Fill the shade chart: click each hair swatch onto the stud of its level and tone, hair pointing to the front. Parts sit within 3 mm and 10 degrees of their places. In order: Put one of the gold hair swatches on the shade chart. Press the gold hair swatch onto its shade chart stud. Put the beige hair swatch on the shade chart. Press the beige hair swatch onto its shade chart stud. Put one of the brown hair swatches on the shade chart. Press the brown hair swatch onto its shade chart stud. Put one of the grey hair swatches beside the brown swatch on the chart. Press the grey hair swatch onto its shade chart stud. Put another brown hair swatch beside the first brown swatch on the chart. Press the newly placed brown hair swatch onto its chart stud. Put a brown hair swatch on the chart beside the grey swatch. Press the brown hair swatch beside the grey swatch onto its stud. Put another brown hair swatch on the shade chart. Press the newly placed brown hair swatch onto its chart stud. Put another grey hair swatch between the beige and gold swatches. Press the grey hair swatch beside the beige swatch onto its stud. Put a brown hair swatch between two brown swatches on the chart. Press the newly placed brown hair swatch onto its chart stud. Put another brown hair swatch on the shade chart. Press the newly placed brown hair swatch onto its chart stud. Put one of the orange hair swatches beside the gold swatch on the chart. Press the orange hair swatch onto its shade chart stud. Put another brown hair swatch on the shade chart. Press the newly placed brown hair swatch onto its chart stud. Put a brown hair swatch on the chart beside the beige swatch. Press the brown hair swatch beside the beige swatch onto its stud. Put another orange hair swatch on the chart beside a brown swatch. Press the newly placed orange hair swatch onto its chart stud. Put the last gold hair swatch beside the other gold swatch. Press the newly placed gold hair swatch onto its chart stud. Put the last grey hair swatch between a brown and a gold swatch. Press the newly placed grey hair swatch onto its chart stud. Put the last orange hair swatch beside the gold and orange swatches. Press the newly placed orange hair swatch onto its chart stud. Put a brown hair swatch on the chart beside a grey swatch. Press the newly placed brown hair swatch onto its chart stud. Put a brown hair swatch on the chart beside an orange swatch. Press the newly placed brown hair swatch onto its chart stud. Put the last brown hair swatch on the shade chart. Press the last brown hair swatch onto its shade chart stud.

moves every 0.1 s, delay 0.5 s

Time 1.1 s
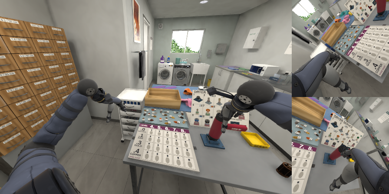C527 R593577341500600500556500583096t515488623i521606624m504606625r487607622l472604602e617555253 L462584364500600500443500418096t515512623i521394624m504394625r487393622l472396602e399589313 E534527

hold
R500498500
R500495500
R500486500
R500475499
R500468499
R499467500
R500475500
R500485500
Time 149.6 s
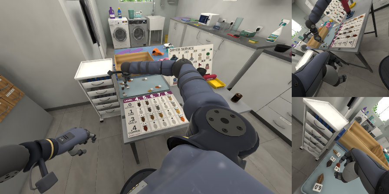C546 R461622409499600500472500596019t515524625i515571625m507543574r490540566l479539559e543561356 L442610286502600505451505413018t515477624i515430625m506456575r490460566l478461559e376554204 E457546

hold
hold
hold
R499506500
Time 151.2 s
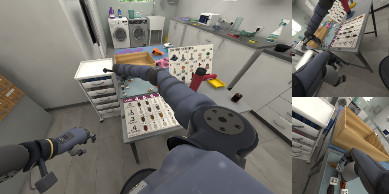C546 R454633424500600500503500600014t515527625i515568626m507543574r490540566l479539559e517568352 L442610286502600505451505413018t515477624i515430625m506456575r490460566l478461559e376553204 E457546

R513479493500492500500e532485509
R524482487500484500500m500500497r500500497l501501497
R535489480500477500500i502489497m500500497r500500497l501500497
R545495475499471501500m500500497 L501500500
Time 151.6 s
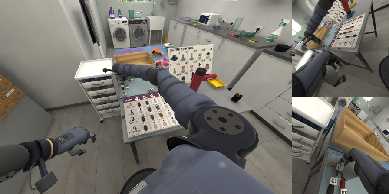C546 R454632424500600500503500600010t515529625i515565626m507543574r490540566l479539559e517567352 L442610286502600505451505413018t515477624i515430625m506456575r490460566l478461559e376553204 E457546

R549499472499467500500m500500497r500500497l500500498
R551500470499465500500
R551500469499465500500m500500497r500501497l500501498
R550500470499465500500
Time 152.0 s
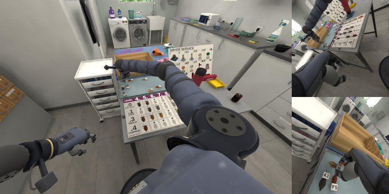C546 R460624421501600501490500599009t515530624i515564625m507544571r490540563l479539556e532562356 L443611286502600505451505413018t515477624i515430625m506456575r490460566l478461559e376554204 E457546

R549500472499466500500m500500497
R549500473499467501500r499501498l500501499
R548500473499467501500
R548500473499467500500m500501498
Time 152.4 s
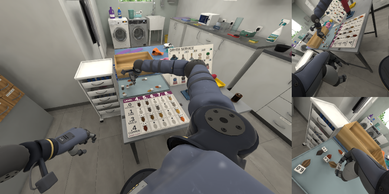C546 R480623409501600501445500584009t515530624i516564625m507544567r491540560l479539553e565560353 L442610286502600505451505413018t515477624i515430625m506456575r490460566l478461559e376554204 E457546

R549500472499466500500
R547501474499467501500r500502499l500501500
R542503477499471501500
R531507483499478500500
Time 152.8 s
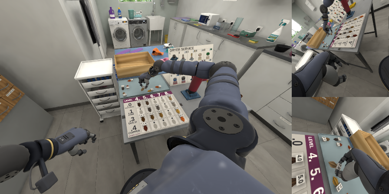C546 R502622397501600500411500547009t515530624i516564625m507544564r490541557l479540552e587557342 L442611286502600505451505413018t515477624i515430625m506456575r490460566l478461559e376554204 E457546

R520512489500486500500
R511513494500492500500
R505510498499497499500
R501506500
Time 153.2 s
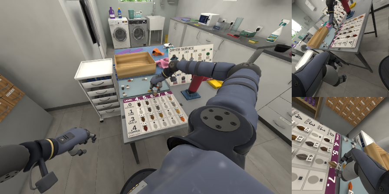C546 R523622385500600501400500499009t515530624i516564625m507545562r490542556l479541551e599554333 L442610286502600505451505413018t515477624i515430625m506456575r490460566l478461559e376554204 E457546

R500503500
hold
hold
R501502500500501500500
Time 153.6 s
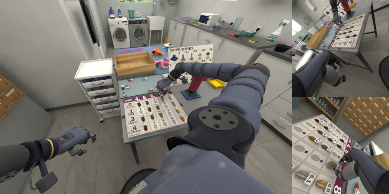C546 R532626379499600501403500476009t515530624i516564625m507545562r490543556l478542551e602553330 L442610286502600505451505413018t515477624i515430625m506456575r490460566l478461559e376554204 E457546

R502505500499502500500
R501506500499502500500
R500505500t501508498i501492498
R500504500t500503499i500497499
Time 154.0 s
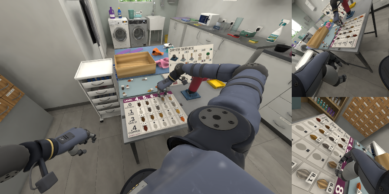C546 R533628379500600500403500475009t515530624i516564625m507545562r490543556l478542551e601553331 L442610286502600505451505413018t515477624i515430625m506456575r490460566l478461559e376554204 E457546

R500503500t500499500i500501500
Rt500498500i500502500
Rt500497500i500503500
R500500500t500496500i500504500
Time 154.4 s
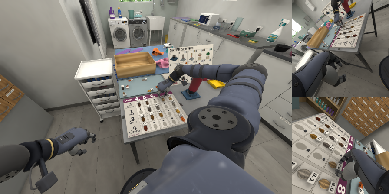C546 R533630379500600499403500477009t515530624i516564625m507545562r490543556l478542551e601553331 L442610286502600505451505413018t515477624i515430625m506456575r490460566l478461559e376554204 E457546

R500497500t500496500
R500492500i500503500
R500488499t500498500i500501500m500499505r500498504l501498502
R499488499501500501500m500499506r500499503l501497503
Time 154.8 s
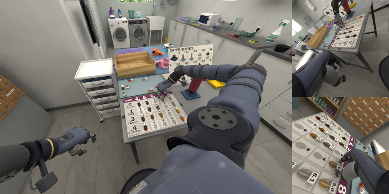C546 R534631379500600499403500477012t515528624i515566625m507545562r490543556l478542551e601554331 L442610286502600505451505413018t515477624i515430625m506456575r490460566l478461559e376554204 E457546

R496490499t500499500m499501507r500498507l501498506
R492494498500499503500m499500506r500500504l500499505
R488498497499498504500m500500505r500500504
R488502497499499504500m500500502r500500502l500500502
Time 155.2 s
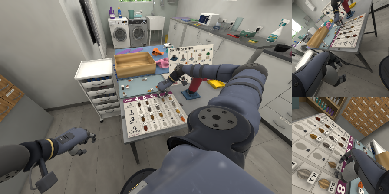C546 R534629379500600499403500477018t515525624i515570625m507545562r490543556l478542551e601553331 L442611286502600505451505413018t515477624i515430625m506456575r490460566l478461559e376554204 E457546

R491504498499499503500m500500502r500500502l500500502
R496506499m500500502
R499508500r500499501
R500510500r500499501
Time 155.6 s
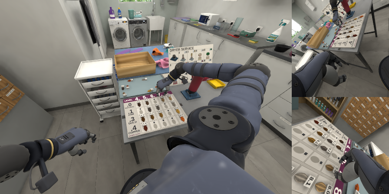C546 R531626378497600500403497476019t515524624i515570625m506544571r490541562l479539557e602553330 L442610286502600505451505413018t515477624i515430625m506456575r490460566l478461559e376554204 E457546

R500513499500500500500
R501516500r500500501
R501518500
R500517500t500499501
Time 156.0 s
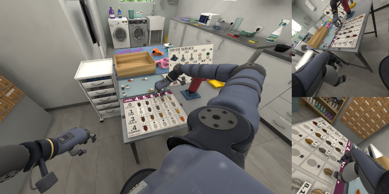C546 R528627377493600498404493475018t515524624i515570625m506544573r490541565l478539559e600554331 L442610286502600505451505413018t515477624i515430625m506456575r490460566l478461559e376554204 E457546

Rt500498502
hold
hold
R500511499t499497502
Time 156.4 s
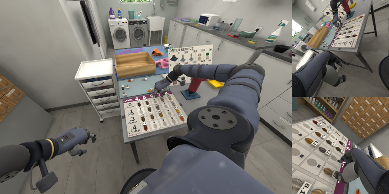C546 R528628379494600500403494475018t515524623i515570625m506544574r490540565l478539559e600554333 L442611287502600505451505413018t515477624i515430625m506456575r490460566l478461559e376554205 E457546

R500506499
R501501500
R501497500
R501493500
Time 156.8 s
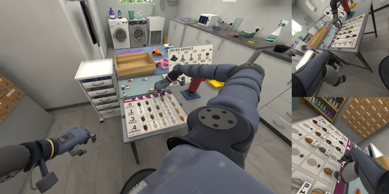C546 R528628379495600500403495475018t515524624i515570625m506544574r490541566l478539559e600554333 L442611287502600505451506413018t515477624i515430625m506456575r490460566l478461559e376554205 E457546

R500490501500501501500t500499500
R495489505500504501500t501501499
R489490511499509501500
R480494521498516500500
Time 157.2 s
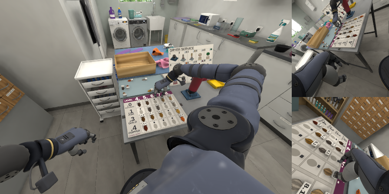C546 R528627377495600499403494475019t515523625i515570625m506544574r490541566l478539559e600553331 L443610286502600505451505413018t515477624i515430625m506456575r490460566l478461559e376554204 E457546

R471498531497523499500
R463500538496528500500
R459500542496532500500
R457501544496534501500
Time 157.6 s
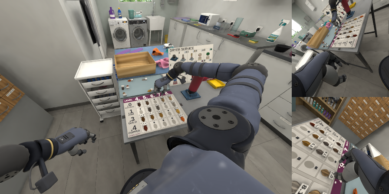C546 R526623379493600499402493479020t515522625i515570625m506544574r490541566l478539559e601553331 L442610286502600505451505413018t515477624i515430625m506456575r490460566l478461559e376554204 E457546

R456500545497535502500
R457499545497535502500e461504523
R457500545497535502500
R457499546498535503500
